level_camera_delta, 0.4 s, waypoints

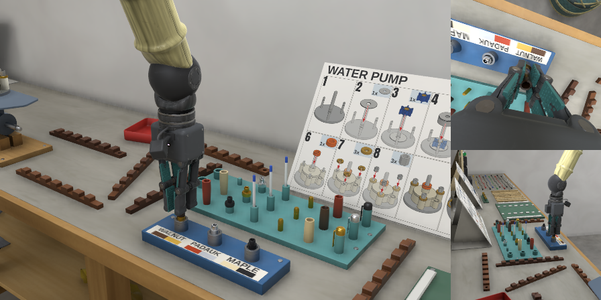R -82 427 839, 1 100 0, -79 0 61, 13. Base. Camera 509, 0 37 93, 100 0 0

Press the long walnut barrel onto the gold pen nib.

R500511499500500500487
